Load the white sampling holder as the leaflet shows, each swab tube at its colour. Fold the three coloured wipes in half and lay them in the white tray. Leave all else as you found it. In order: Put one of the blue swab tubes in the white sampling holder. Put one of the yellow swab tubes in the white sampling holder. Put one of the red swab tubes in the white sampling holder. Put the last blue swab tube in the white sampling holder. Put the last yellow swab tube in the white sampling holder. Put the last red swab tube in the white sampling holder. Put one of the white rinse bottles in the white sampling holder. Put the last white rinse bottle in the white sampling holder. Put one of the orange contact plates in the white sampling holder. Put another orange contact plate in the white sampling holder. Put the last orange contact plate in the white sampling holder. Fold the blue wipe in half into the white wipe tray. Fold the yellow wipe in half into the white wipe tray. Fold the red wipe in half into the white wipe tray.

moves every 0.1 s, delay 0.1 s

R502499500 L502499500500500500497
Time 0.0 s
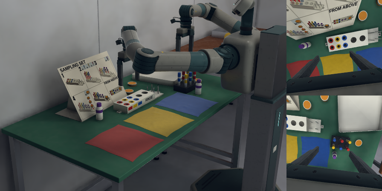C521 R563666843500600500562500578128e610611912 L481681764500600500562500579128e503626683

R504499503 L504499503
R508499508 L509499508500500500494
R515499516 L516500517
R521498524 L524501525500500500491
R528497532 L531502534
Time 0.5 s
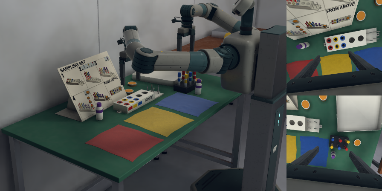C521 R565666846500600500562500578128e612611914 L484681767500600500562500579110e502626684

R535497539 L538502542500500500490
R539497543e552507529 L543502547e484487542
R541497546e558507528 L546502549500500500491
R542496547 L546503550
R542496547 L546503550500500500490
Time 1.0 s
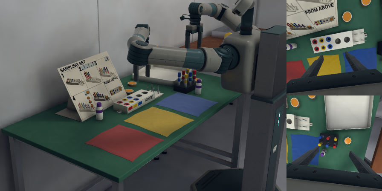C521 R580665862500600500562500578128e631614925 L500682785499600500562501579091e496622699

R542496547 L546504551
R542497548 L547503551501500499491e491487563
R542497548 L547503551
R542497547e566510509 L547503550501500499490
R542496546e568507505 L546503550
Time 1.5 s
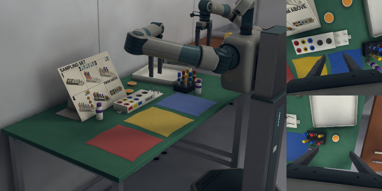C521 R597664883500600499562501578128e658619933 L520684807500600500562501579062e492616724

R542496547e565508501 L546504550500500500491
R542496547e562511498 L546504550
R541497547 L546504550501500500491
R541497546 L545503550
R540496544501500500500 L544503548501501499494
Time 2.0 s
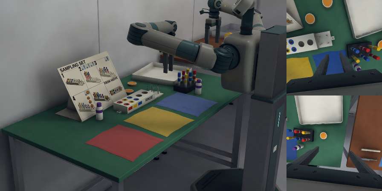C521 R615663903500600499562501579128e687624933 L539686828499600499562501579044e494612754

R536496539 L540503543
R531496534 L535503537
R524497526 L527502528501500500500
R517498519 L519501520
R511498511 L512500512
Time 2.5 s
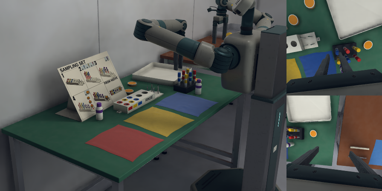C521 R630662919499600499562501579128e706630929 L555688846500600499562501579038e503612779

L506500505501500500497
L502500501501500500497
hold
L500499498
hold
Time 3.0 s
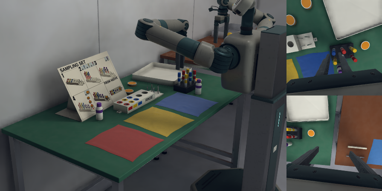C521 R631662920500600500562500579128e707630928 L557688847500600500562500578035e504612781

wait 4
R500498497 L500499498
L500498498
hold
R500498498
hold
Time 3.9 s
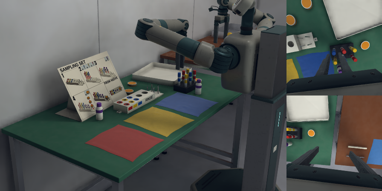C521 R631661920500600500562500579128e707630929 L557687847500600500562500578035e503612781

hold
L500500498
L500505498
L500512498e499506502
L500520498e499511504
L500526499e498514504
L500529498
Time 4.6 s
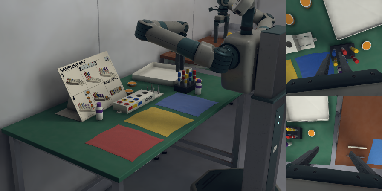C521 R631661920500600500562500579128e707630929 L557692847500600500562500578035e503614781

L499529499
L499525498500500499500
L499518499
L500511498
hold
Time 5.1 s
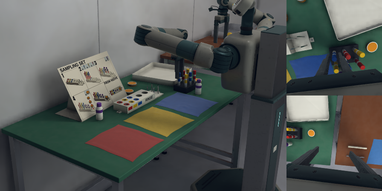C521 R631661920500600500562500579128e707630929 L556703847501600500562500578035e502621782

hold
hold
hold
L500499499500500500494
hold
L500499499500500500494
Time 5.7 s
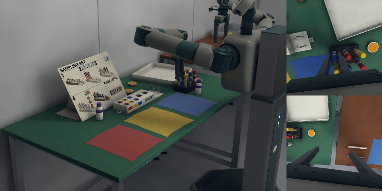C521 R631661920500600500562500579128e707630929 L556704847501600500562500578029e502622783

hold
L500499499500500500494
hold
L501499499500500500494
hold
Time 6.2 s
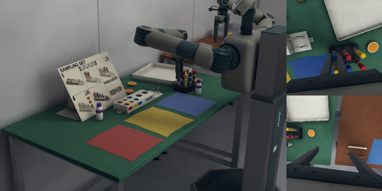C521 R631661920500600500562500579128e707630929 L556704847501600500562500578018e502622783

L501499498500500500494
L500499498
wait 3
L500492499
L500484499
L500473499
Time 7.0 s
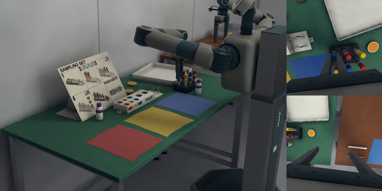C521 R631661920500600500562500579128e707630929 L556703846501600499562500578018e502621783

L500465499
L499459498
L497458496
L490460490
L482466484e495482476
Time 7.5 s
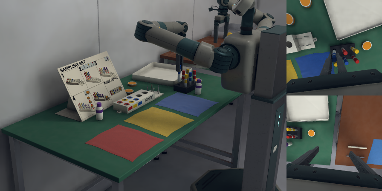C521 R631661920500600500562500579128e707630929 L556689846501600500562500579018e503613780

L471476475e489488464
L461487467
L453495461
L449498458
L447499456
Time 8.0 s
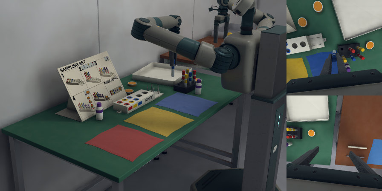C521 R631661920500600500562500579128e707630929 L543680837501600500562500578018e498609764

L447499456500500501500
L446499455e491510440
L446499456e494510442
L446499455e497510444
L446500456e499512446
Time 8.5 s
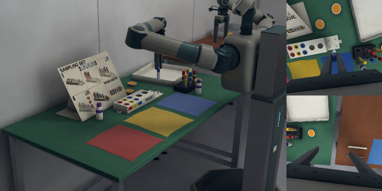C521 R631661920500600500562500579128e707630928 L518680817501600500562499578018e492615733

L446500456e501513449
L446500456e503512453
L447499457e505510457
L449500458
L455503462
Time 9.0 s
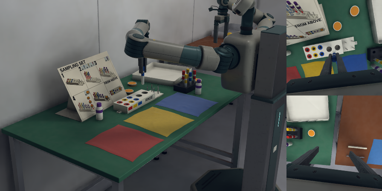C521 R631661920500600500562500579128e707630928 L497680801501600500562499578018e492619716

L462509468
L473517477
L483523485
L491524492
L497520497
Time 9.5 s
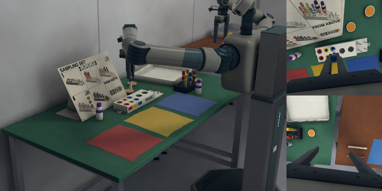C521 R631661920500600500562500579128e707630928 L482685789501600500562500578018e494624705

L500512499
hold
hold
hold
hold
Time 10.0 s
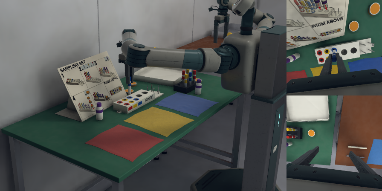C521 R631661920500600500562500579128e707630929 L481690788500600500562500578018e494627704

hold
L501499500
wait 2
L501503500
L501508499
L500512499
L500513499e499503502
L500514499e499503502
L501516499
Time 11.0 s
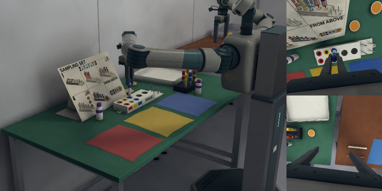C521 R631661920500600500562500579128e707630929 L481694789500600500562500578018e493628704

L501517499
L501517499
L501516499
L501514499
hold
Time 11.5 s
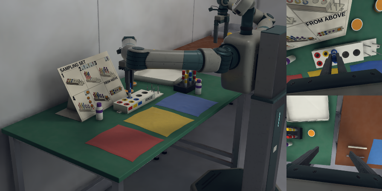C521 R631661920500600500562500579128e707630929 L481701789500600500562500578018e493631704

hold
hold
L500501499500500500518
hold
hold
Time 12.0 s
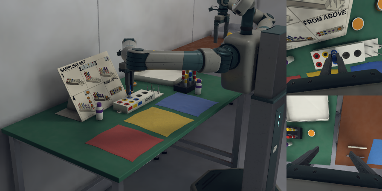C521 R631661920500600500562500579128e707630929 L481703788500600500562500578033e493632704

L501499500
L501498500
L501493500
L501488499
L501480499
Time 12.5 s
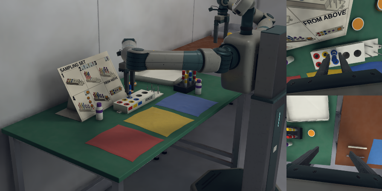C521 R631661920500600500562500579128e707630929 L481703789500600500562500578036e493632704

L501474499
L500470499
L501470499
L500475500e501488502
L501481499
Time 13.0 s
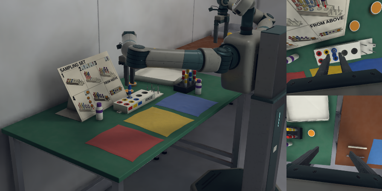C521 R631661920500600500562500579128e707630929 L481692788500600500562500578036e493628704

hold
hold
hold
hold
L506499503
L513498507
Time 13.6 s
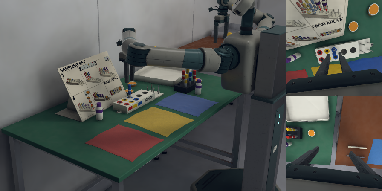C521 R631661920500600500562500579128e707630929 L481689788500600500562500578036e494625704

L524498514
L532498519
L542498525
L550497529e494491530
L555497532e494489536
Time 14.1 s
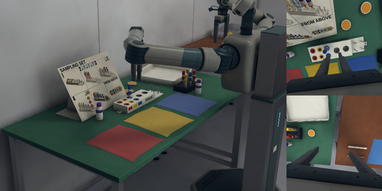C521 R631661920500600500562500579128e707630929 L493688796500600500562500578036e493624710

L558496534e495486542
L558497534
L558497534
L558497534
L559497534
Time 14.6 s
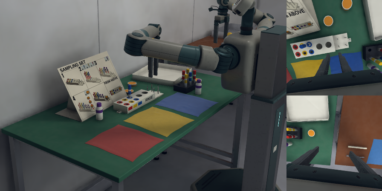C521 R631661920500600500562500579128e707630929 L517687810499600499562501579036e491619727

L559497534
L559497534e508487560
L558497533
L558497533
L557497533
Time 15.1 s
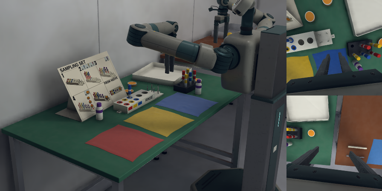C521 R631661920500600500562500579128e707630929 L542686825500600499562501579036e493614752

L554497532
L549498528
L542501523
L530508516
L520517511
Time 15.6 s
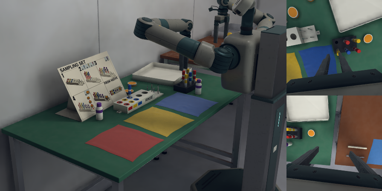C521 R631661920500600500562500579128e707630929 L563686837500600499562501579036e502610776

L510524505
L505528501
L502530499e499517507
L501529499
L500525499
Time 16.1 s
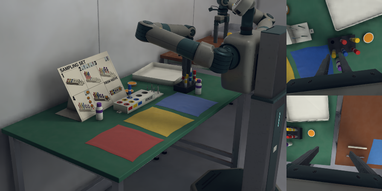C521 R631661920500600500562500579128e707630929 L567697839500600500562500578036e504615783

L500519499
L500512498
hold
hold
hold
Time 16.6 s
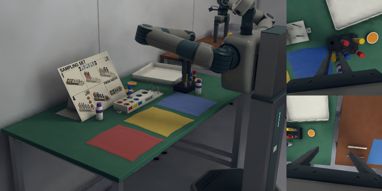C521 R631661920500600500562500579128e707630929 L567703839500600500562500578036e503620785

hold
hold
L500499499500500500494
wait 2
L500499499500500500494
hold
L500499499500500500494
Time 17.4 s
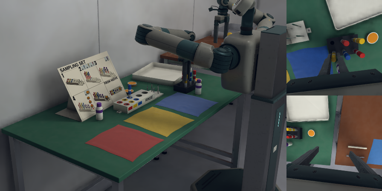C521 R631661920500600500562500579128e707630929 L567703839500600500562500578024e503620785

hold
L501499499500500500494
hold
L501499498501500500494
hold
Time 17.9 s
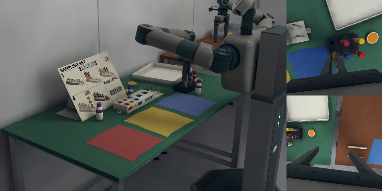C521 R631661920500600500562500579128e707630929 L567703839500600499562500578018e503620785

L500500499
hold
hold
hold
L500492499
L500484499
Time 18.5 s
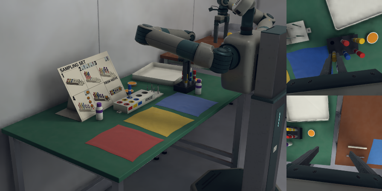C521 R631661920500600500562500579128e707630929 L567703839500600500562500578018e503620785

L500471499
L501463499
L501456499
L501452499
L500451498
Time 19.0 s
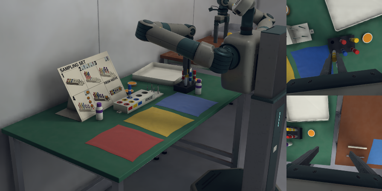C521 R631661920500600500562500579128e707630929 L567692839500600500562500578018e504613783

L499452497
L493458493
L485466488
L474479481
L464489475e485499461
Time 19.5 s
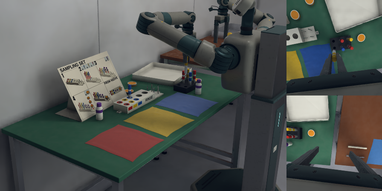C521 R631661920500600500562500579128e707630929 L565673838500600500562500578018e505603777

L455496468
L448498464
L445499461
L443499460
L443500460499500501500
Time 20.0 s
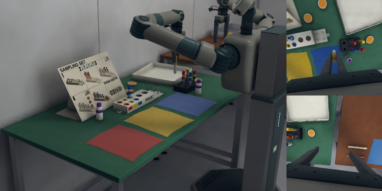C521 R631661920500600500562500579128e707630929 L546671826501600501562499578018e497605756

L443499460
L442500460
L442499460e497515444
L442499460e500513447
L443499460e503511450
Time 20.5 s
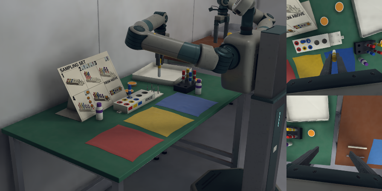C521 R631661920500600500562500579128e707630928 L521671810501600500562499578018e492613730

L443499461
L443500461
L442499461
R500499499 L443500461
L447499463
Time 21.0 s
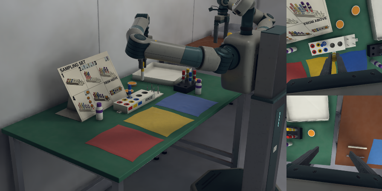C521 R631661920500600500562500579128e707630929 L496671794501600500562500578018e494618710

L452500466
L460507472e504507483
L469516479
L481526487
L491533493
